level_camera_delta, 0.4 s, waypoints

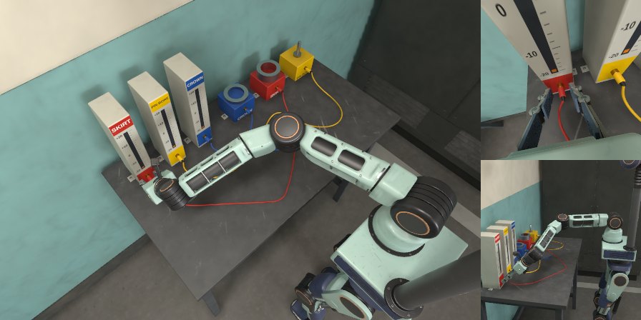R -320 988 533, -48 69 54, 75 0 66, 41. Base. Camera 1054, 0 85 53, 100 1 0

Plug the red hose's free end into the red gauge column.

R502496498500500500499 B500500500
